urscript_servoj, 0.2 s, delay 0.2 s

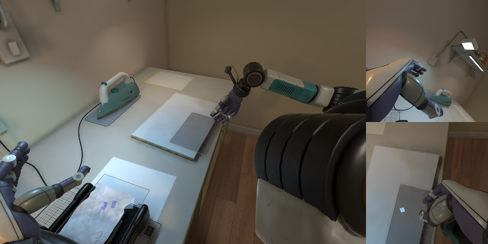R joints 58 25 -61 100 57 -81 129, 533 49 71, -7 81 -58, 44 -50 -75, 19, tips 16 30 122, 21 64 123, 4 64 123, -12 65 119, -28 67 108. L joints -29 12 79 126 108 -48 19, 251 523 267, 89 -44 -15, -46 -83 -32, 93, tips 15 10 122, 21 -103 119, 4 -105 123, -13 -106 119, -28 -102 98. Torso joints 332. Camera -15 364 521, 74 -24 -62, -30 -95 1
servoj([1.0172, 0.4409, -1.0597, 1.7374, 0.9920, -1.4078, 2.2595]) # right
rq_move(204) # right
set_thumb([0.016, 0.030, 0.122]) # right
set_index([0.021, 0.064, 0.123]) # right
set_middle([0.004, 0.064, 0.123]) # right
set_ring([-0.012, 0.065, 0.119]) # right
set_little([-0.028, 0.067, 0.108]) # right
servoj([-0.5001, 0.2031, 1.3773, 2.1988, 1.8821, -0.8339, 0.3332]) # left
rq_move(0) # left
set_thumb([0.015, 0.010, 0.122]) # left
set_index([0.021, -0.103, 0.119]) # left
set_middle([0.004, -0.105, 0.123]) # left
set_ring([-0.013, -0.106, 0.119]) # left
set_little([-0.028, -0.102, 0.098]) # left
set_torso([0.332])

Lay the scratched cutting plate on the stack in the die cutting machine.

servoj([1.0367, 0.4823, -1.0050, 1.6463, 1.1673, -1.5278, 2.3418]) # right
set_thumb([0.015, 0.030, 0.122]) # right
set_index([0.021, 0.065, 0.123]) # right
set_middle([0.004, 0.065, 0.123]) # right
set_ring([-0.012, 0.066, 0.119]) # right
